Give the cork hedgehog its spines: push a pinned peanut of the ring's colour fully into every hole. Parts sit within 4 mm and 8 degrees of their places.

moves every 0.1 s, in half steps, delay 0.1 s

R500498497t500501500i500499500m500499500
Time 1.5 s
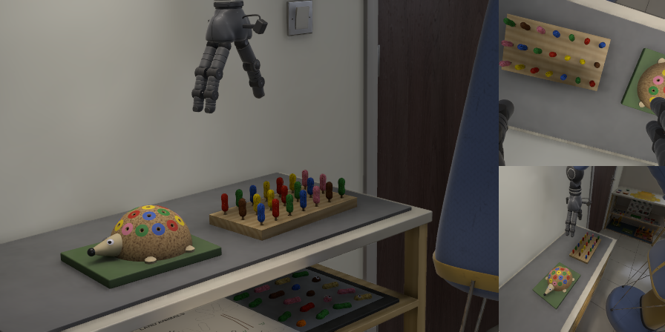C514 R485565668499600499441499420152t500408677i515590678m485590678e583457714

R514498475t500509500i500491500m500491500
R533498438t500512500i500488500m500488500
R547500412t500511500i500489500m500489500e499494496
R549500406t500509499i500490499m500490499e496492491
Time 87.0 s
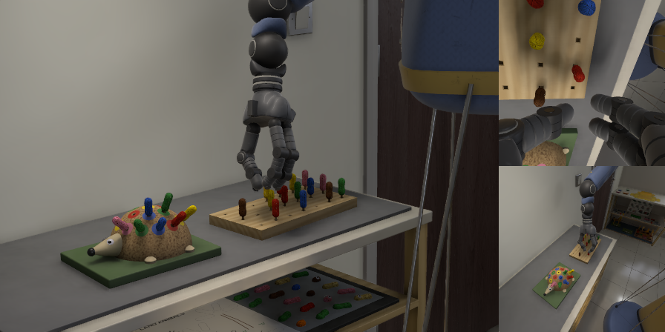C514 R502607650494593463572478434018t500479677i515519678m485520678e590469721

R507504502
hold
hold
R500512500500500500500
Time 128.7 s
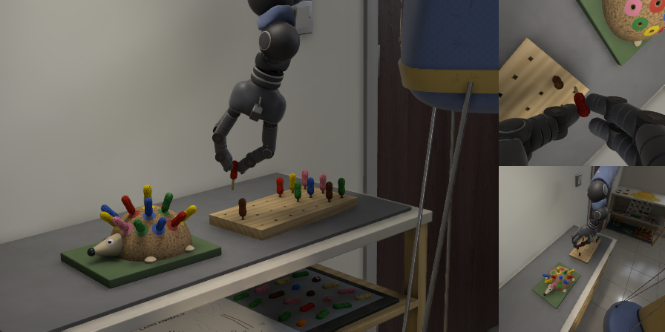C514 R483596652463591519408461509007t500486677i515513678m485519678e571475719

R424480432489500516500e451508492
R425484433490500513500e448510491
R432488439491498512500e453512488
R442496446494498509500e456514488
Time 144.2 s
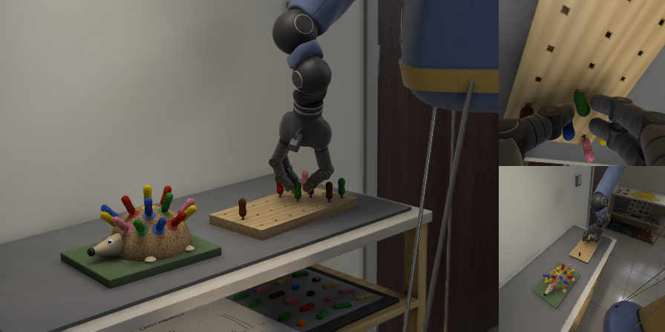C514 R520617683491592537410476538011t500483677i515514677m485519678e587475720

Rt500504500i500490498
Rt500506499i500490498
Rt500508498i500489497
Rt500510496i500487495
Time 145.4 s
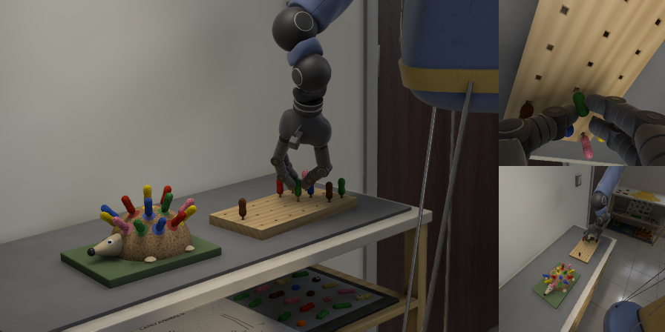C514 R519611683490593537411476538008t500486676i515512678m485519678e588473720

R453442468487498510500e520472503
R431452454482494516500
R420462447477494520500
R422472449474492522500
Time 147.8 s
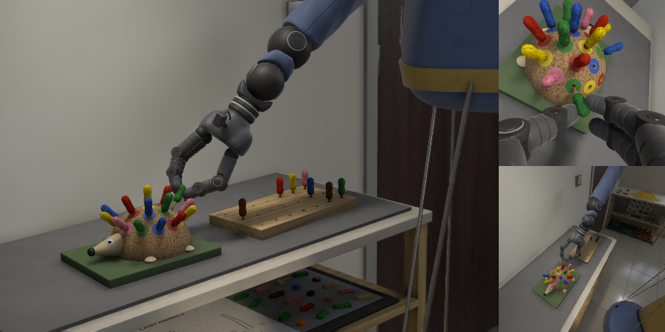C514 R461607642437572472426454548008t500486676i515513678m485519678e586480719

R492510483
R491514482
R491516482
R493512488
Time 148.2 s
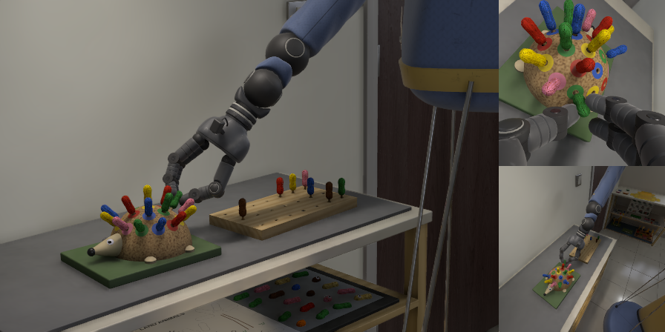C514 R459610639437572472426454548007t500486676i515513678m485519678e582482719

R497504492
Rt500498502i500490496
Rt500497504i500485494
Rt500498503i500489496
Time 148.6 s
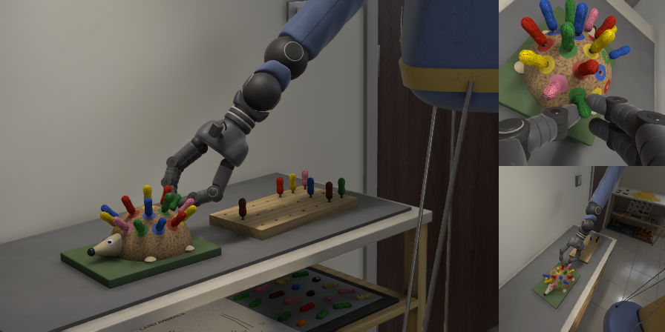C514 R459610638437572472426454548010t500483678i515512678m485519678e581483718

R500498497t500503498i500498499
Rt500505496i500504501m500501500
Rt500503496i500506501m500503500
R504494502t500501498i500505501
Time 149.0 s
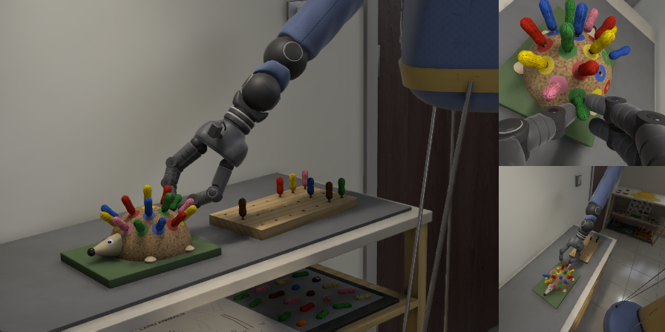C514 R459610638437572472426454548011t500484676i515515678m485520678e581483718

R512482513m500501500
R523470528m500498500e539474506
R541460542506498498500t500500499e558460507
R556458551512494493500t500498500i500503500
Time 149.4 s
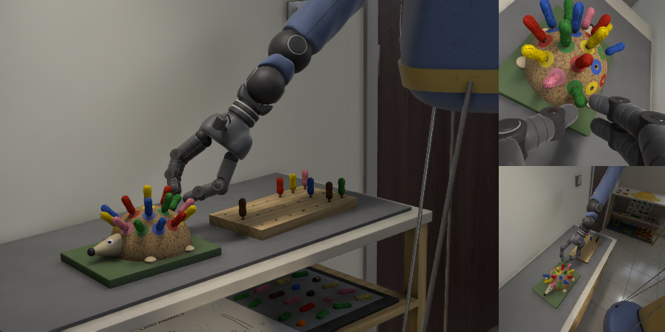C514 R463606644437573473425453547012t500484675i515517678m485520678e589478720

R572464559520492490500t500496501
R577476560525490486500
R582484559528488484500t500497501
R578488557530486483500
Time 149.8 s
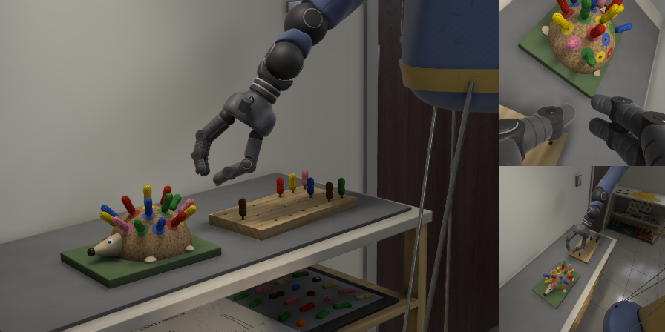C514 R479600657445581482419453534017t500480676i515520679m485519678e605470720

R575492554532486483500
R573494551534486482500
R573498548534488482500
R572500546531488482500
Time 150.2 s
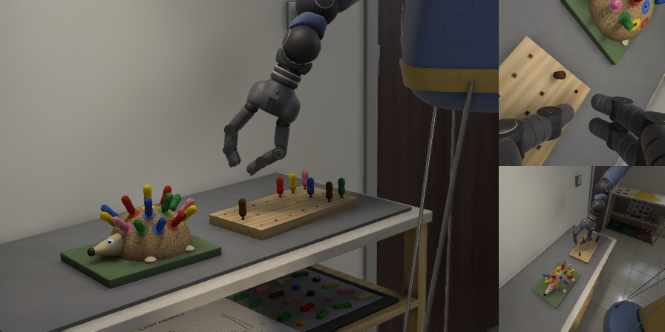C514 R495600669456590497411457516017t500480676i515520679m485519678e615467719

R573502548531488482500
R574502549532486483500
R581508552532486483500
R584512552532488483500
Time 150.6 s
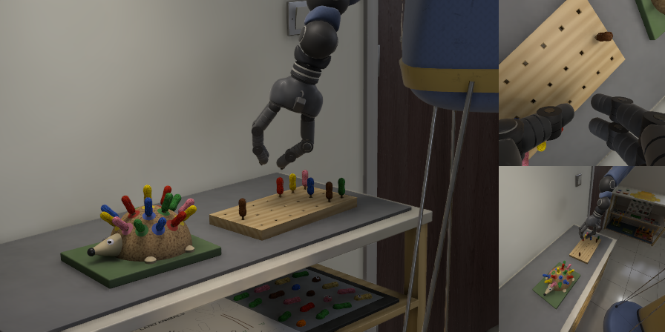C514 R513601682467593515406467497017t500480676i515520679m485519678e622465717

R578518551528490484500
R567524543520492487500
R550528530514496492500
R533528518509498496500
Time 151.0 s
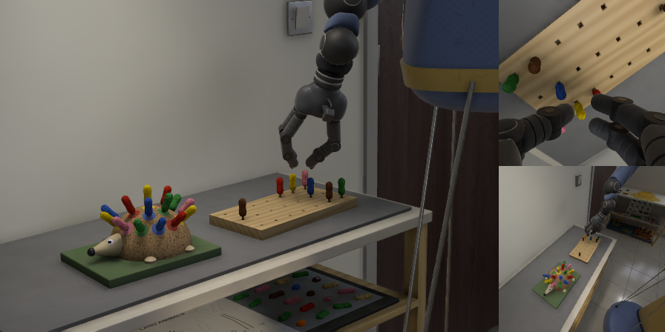C514 R524606690472593525404474489017t500480676i515520679m485519678e628464716

R516518508
hold
hold
hold
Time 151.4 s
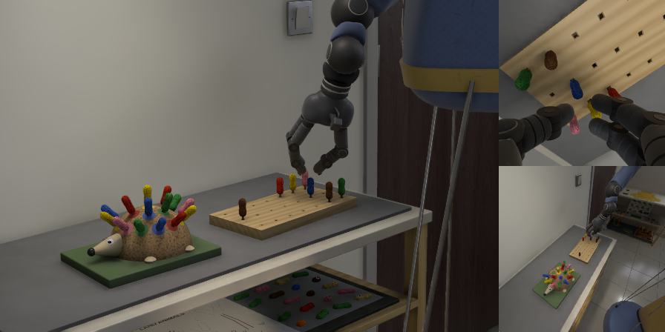C514 R526609691473592527404476488017t500480676i515520679m485519678e628464716

R501510494
R501526494
R502536496
R502534499
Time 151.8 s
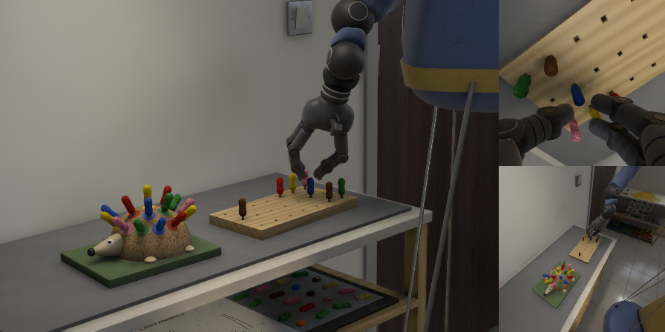C514 R526614691473592527404476488017t500480676i515520679m485519678e625466717

R502520496
hold
hold
hold
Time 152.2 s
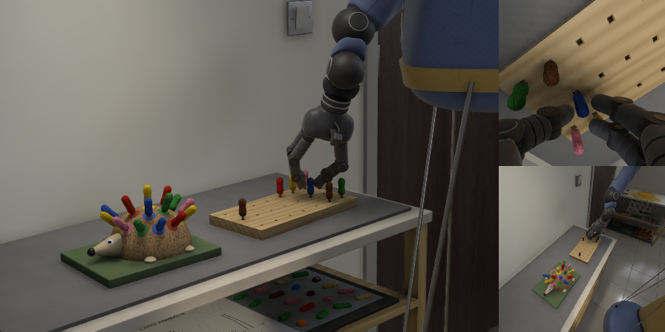C514 R526617691473592527404476488017t500480676i515520679m485519678e623467717

hold
Rt500506500i500489497
hold
Ri500489497
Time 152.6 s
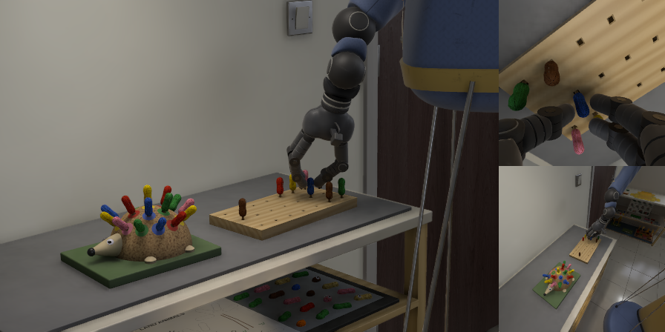C514 R526617691473592527404476488010t500483677i515513677m485519678e623467717

Rt500504500i500490497
Rt500506499i500490497
Rt500509498i500489497
Rt500512497
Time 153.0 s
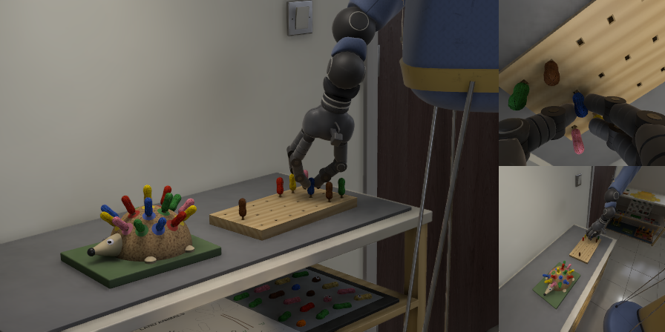C514 R527617691473592527404476488009t500484678i515512677m485519678e623467717

Rt500513496i500488495
Rt500514495i500486494
hold
hold
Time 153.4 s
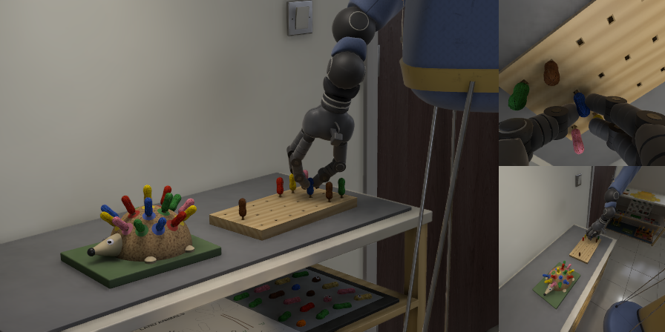C514 R527617691473592527404476488007t500486678i515513678m485519678e623467717

R499476498
R494454495
R469446478499500498500
R440452463496500498500
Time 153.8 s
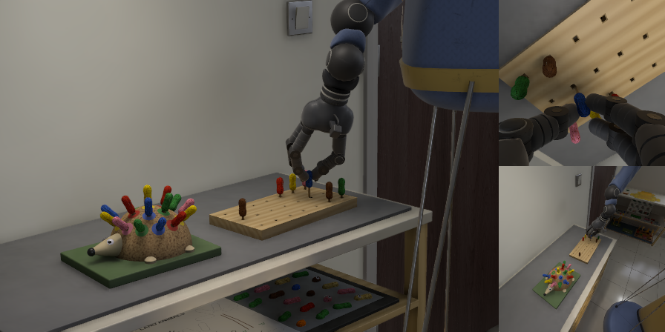C514 R524610689473593526404476488007t500486678i515513678m485519678e624465717

R417460452493500498500e415514516
R410464447490500497500
R401462441488500497500
R400462440488500497500
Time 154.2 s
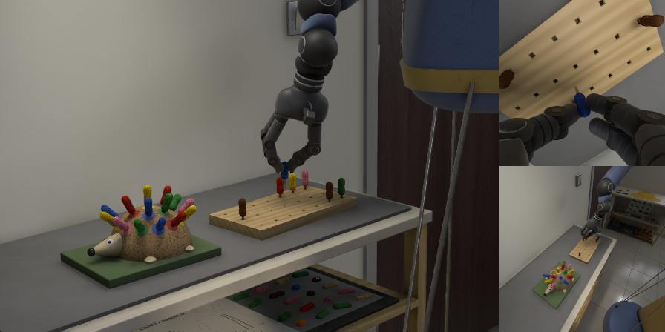C514 R506603679474594520404476489007t500486678i515513678m485519678e605468720

R411470444486500495500
R409470445486500495500
R409472445485500496500
R411474444485500496500e408496497
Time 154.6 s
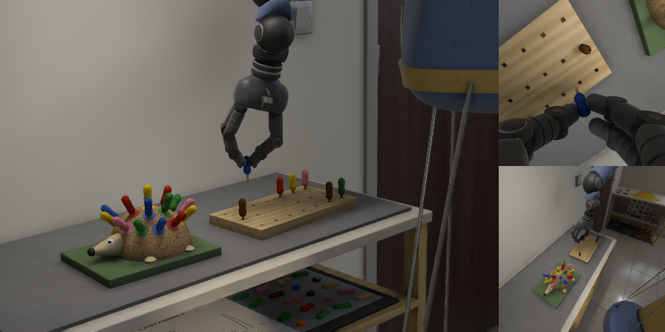C514 R487597667477597510403478492007t500486678i515513678m485519678e584469720

R411474444485500496500e410496493
R410476443485500496500e410498490
R410480443486500498500e413496487
R410480443486500498500
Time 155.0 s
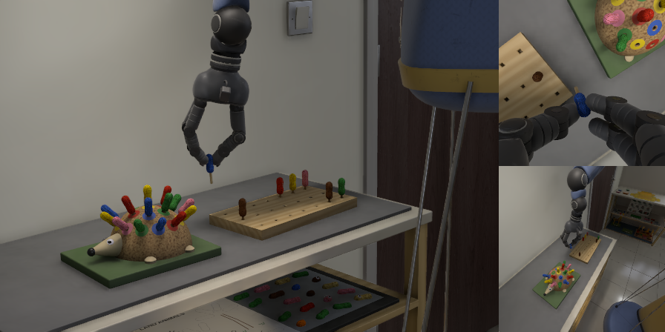C514 R468593656480598500402480494007t500486678i515513678m485519678e564468718

R410482440486500498500
R415488439489500498500
R421494441492500499500
R435502446493500500500e432510476
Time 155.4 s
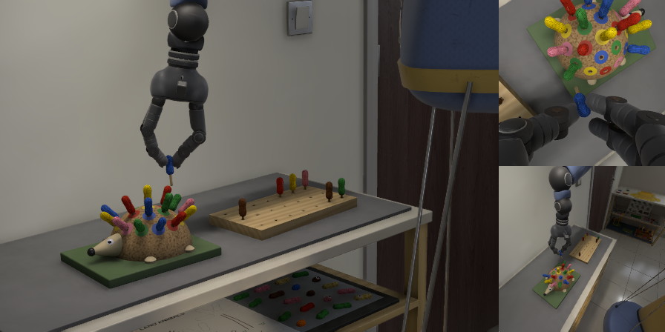C514 R450591643482598492402481496007t500486678i515513678m485519678e545469713

R455514456496500501500
R473518468
R490514480498500501500
hold
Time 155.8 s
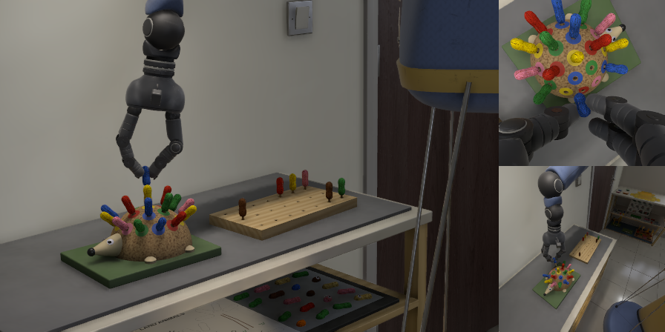C514 R443594636482598489402481496007t500486678i515513678m485519678e536471709

hold
hold
R502504493496500501500
R503512490491500502500
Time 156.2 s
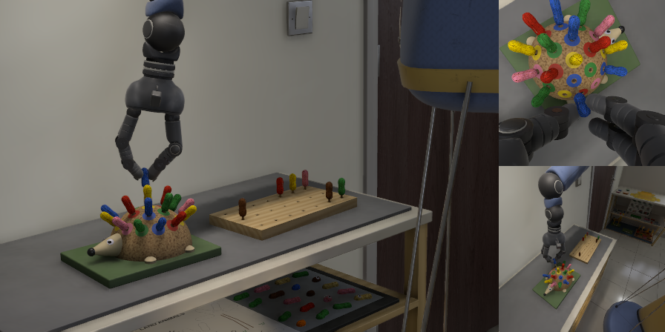C514 R443595636481598488402481496007t500486678i515513678m485519678e537472709

R506516491491502502500
R504514492
R503514490
R502516489
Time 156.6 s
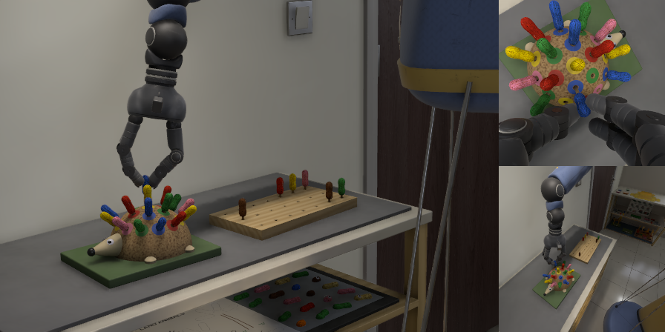C514 R443599635481597484402480498007t500487678i515513678m485519678e538475710

R505520486
R505524484
R503520488
hold
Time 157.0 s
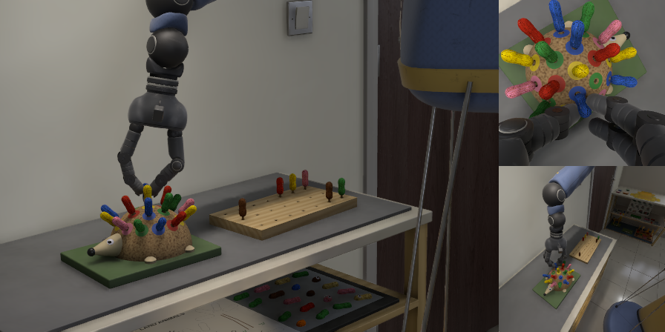C514 R444602633481597484402480498006t500488677i515514678m485519678e537477709

Rt500497500i500489496
Rt500495500i500485494
Rt500497500i500489496
R504500495t500503499i500498500
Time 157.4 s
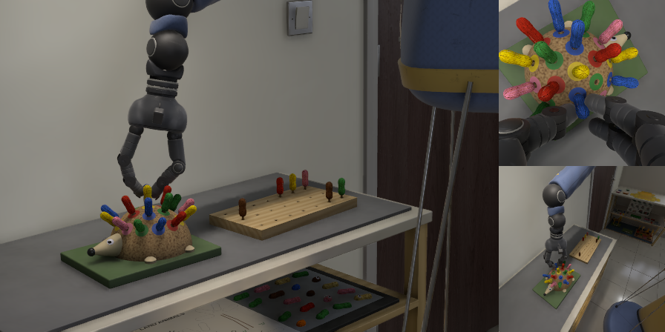C514 R444603633481597484402480498011t500482678i515510677m485519678e537477709

R504496499i500505502m500501500
R504494499t500504499i500507501m500503500
R503490500t500501499i500506500m500504500e497490500
R498474507t500498500i500505500m500505500
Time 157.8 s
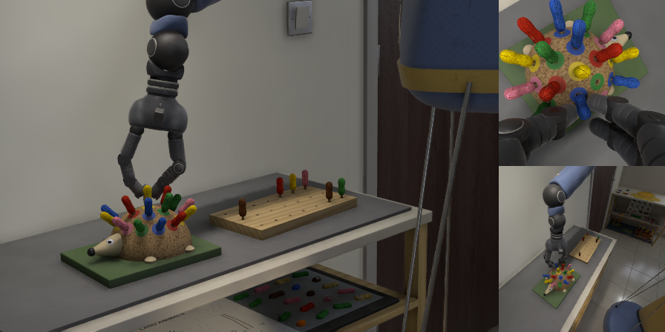C514 R444602633481597484402480498012t500485677i515517678m485521678e537476709

R502458516t500493500i500504500m500502500
R531460532503500500500t500495500i500502500m500499500
R562470546506502501500m500496500
R584482549507502500500
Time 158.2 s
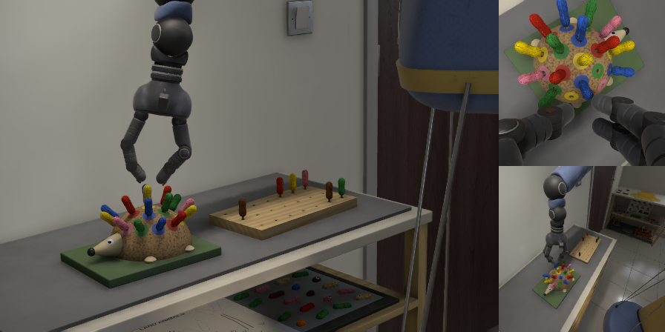C514 R450595640480597486402480498019t500479677i515520678m485522678e546472713

R593492548510504500500e588486527
R599500546512504499500e587490523
R598502544513504500500e589492519
R598502544513506500500
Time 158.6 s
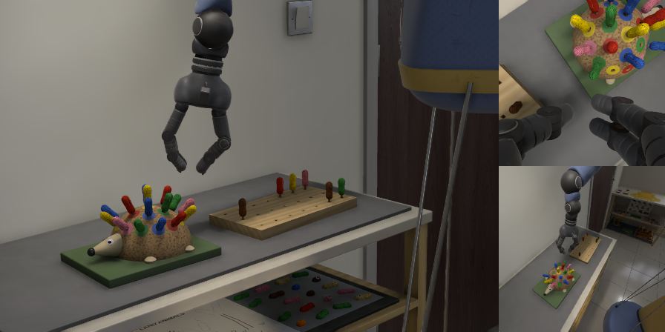C514 R472595652479598495402479499018t500479677i515520678m485520678e565470718

R598502544516506501500
R598504544516506501500
R598506544516506501500
R598506544517506500500
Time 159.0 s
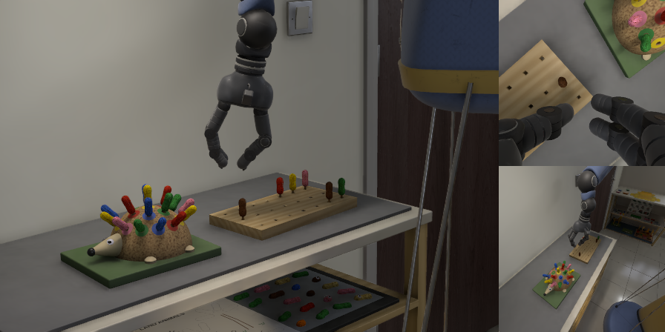C514 R490596661478597505403478501018t500479677i515520678m485520678e585469720

R598508541517506500500
R597508543516506501500
R597508543516506501500
R600510543514506499500
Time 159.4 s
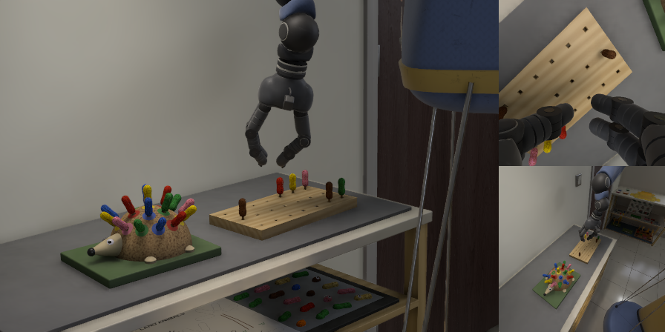C514 R510599671478596517403477503018t500479677i515520678m485520678e604468720

R597512543513506500500
R598516544513506500500
R596518541513504500500
R586520538511504502500
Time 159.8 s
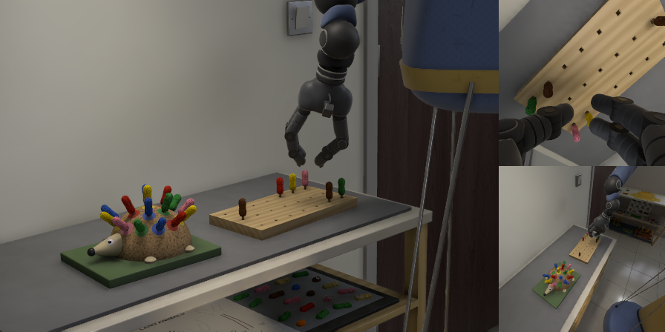C514 R530602681479594527403477505018t500479677i515520678m485520678e625465717

R575524534508502501500
R555526524e563488478
R535526514503500500500
R518516507
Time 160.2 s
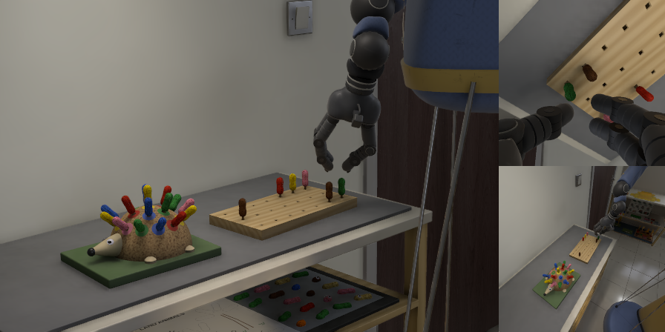C514 R542608687478593531403476505018t500479677i515520678m485520678e637462713

R510506500
hold
hold
R500510497500502500500
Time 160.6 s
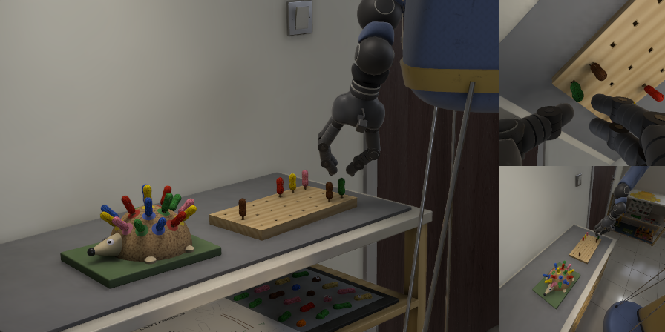C514 R544609688478593531403476505018t500479677i515520678m485520678e638462713

R502522499
R500532500
R500532500
R500522497
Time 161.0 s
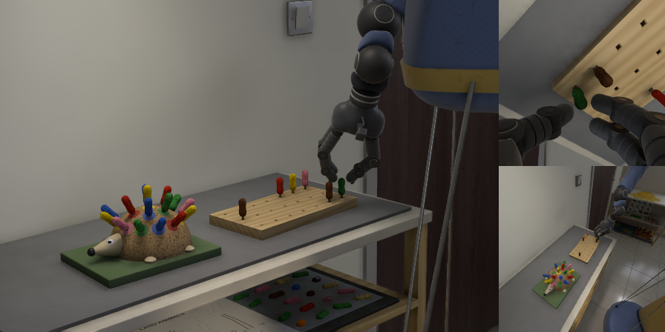C514 R544616688479593531403476505018t500479677i515520678m485520678e633464715

hold
hold
hold
Rt500507500i500491499
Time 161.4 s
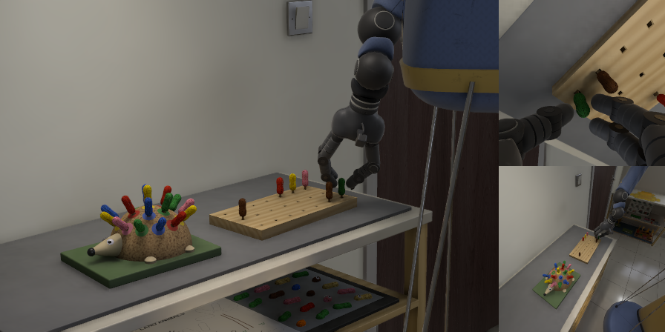C514 R544617688479593531403476505018t500479677i515520678m485520678e632464715

Ri500489498
Ri500489498
Rt500503499i500489497
Rt500505499i500488496
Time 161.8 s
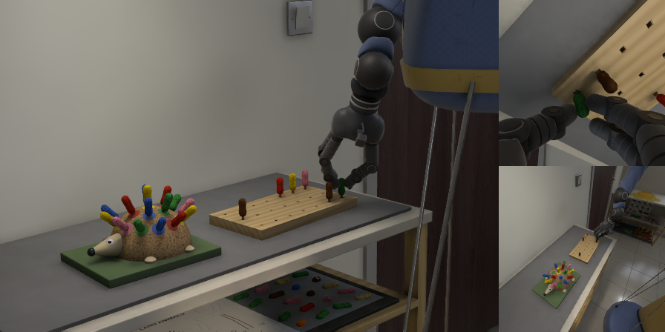C514 R544617688479593531403476505010t500484677i515513678m485520678e632464715

Rt500507497i500486494
Rt500510497i500486494
Rt500513495i500486493
Rt500515494
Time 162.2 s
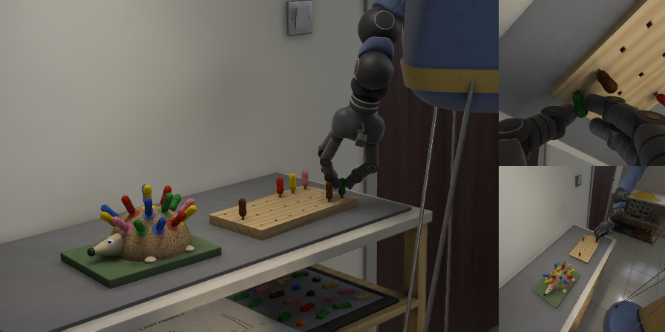C514 R544617688479593531403476505009t500484677i515511677m485520678e632464715

Rt500516493
hold
hold
R502474499
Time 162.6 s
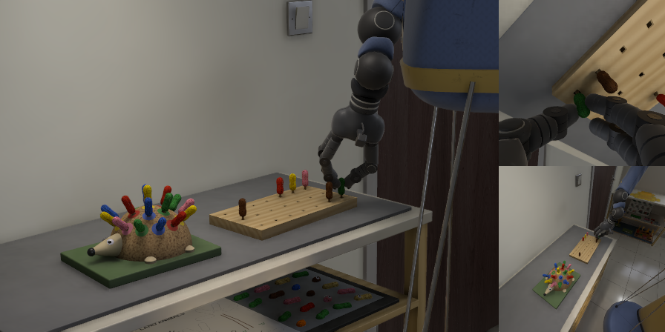C514 R544617688479593531403476505008t500486677i515513677m485520678e632464715

R500450497
R488428491
R474418485500498497500
R452416473498498494500
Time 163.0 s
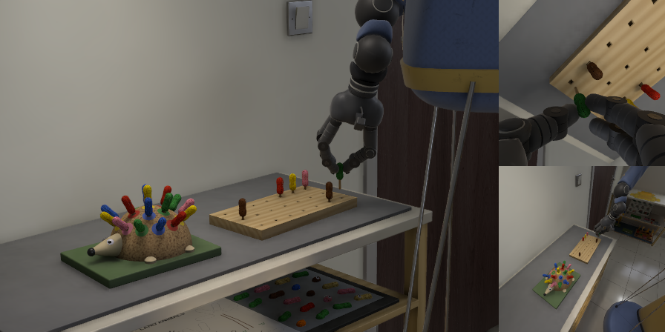C514 R541604687479593531403476505008t500486677i515513677m485520678e637462713

R435422466497498492500
R422432463498498491500
R414440459497496490500
R409450455497496490500
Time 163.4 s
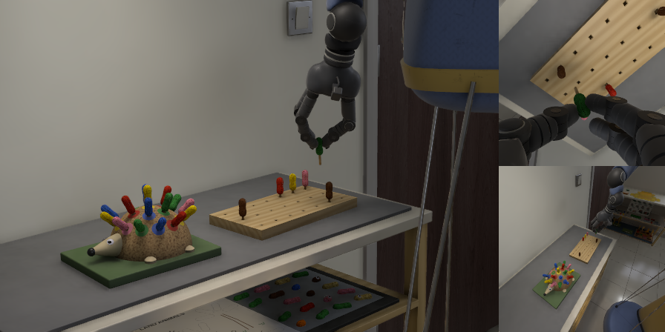C514 R524588678483595527402482503008t500486676i515513677m485520678e619465718

R408456454497496490500e350506520
R407462452499496488500e344500515
R399458448498496487500
R391460444496496488500
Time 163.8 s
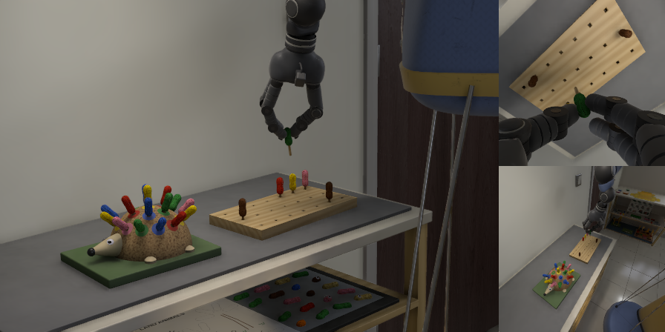C514 R507581670488596525401488500007t500486676i515513677m485520678e587465721

R402476449496496488500
R403476450497496490500e365486483
R407480449496496488500e366466478
R404484449496496488500
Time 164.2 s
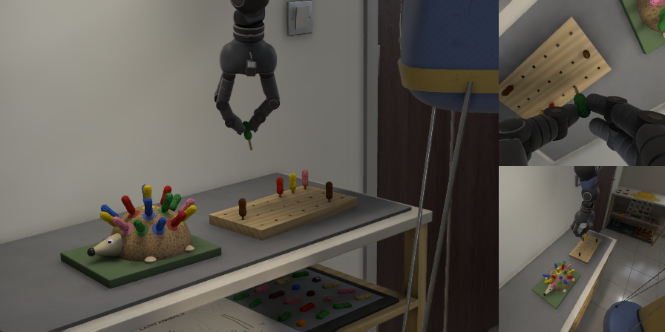C514 R487578660496598522400496498007t500486676i515513677m485520678e557462717

R404486449494494489500
R404492449496494491500
R406494451496496491500e363390437
R404498449496496491500e362380429
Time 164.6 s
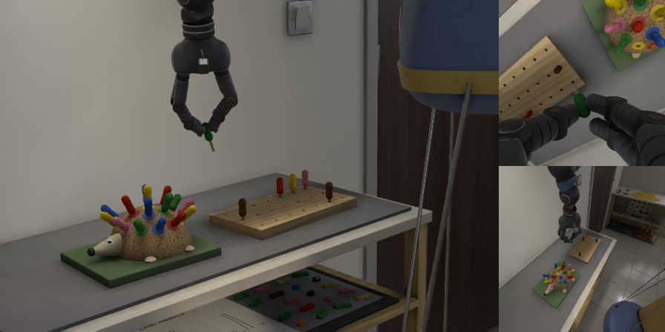C514 R468577649503598518400504494007t500486676i515513677m485520678e532457708

R394498449496496491500e369408425
R391506444496496491500e380452423
R402516446497496492500e394478425
R408522451496496495500e407498429
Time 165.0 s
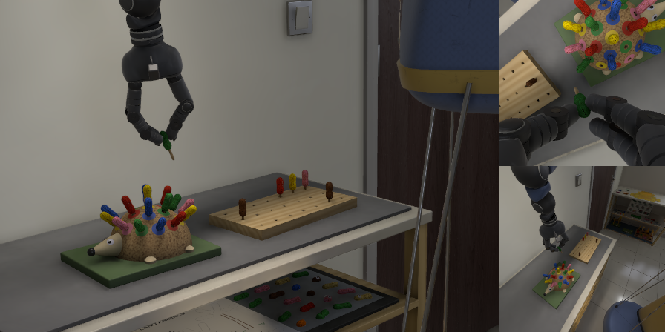C514 R444579637510598516401512491007t500486676i515513677m485520678e505442691

R417532452496496495500e419522435
R433544457496498495500e435536446
R448548461498498497500
R473548470
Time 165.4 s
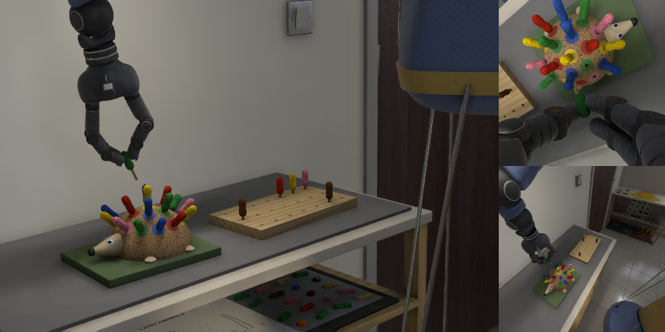C514 R431589629514598514402515489007t500486676i515513677m485520678e490448678

R494542479
R506524491
hold
hold
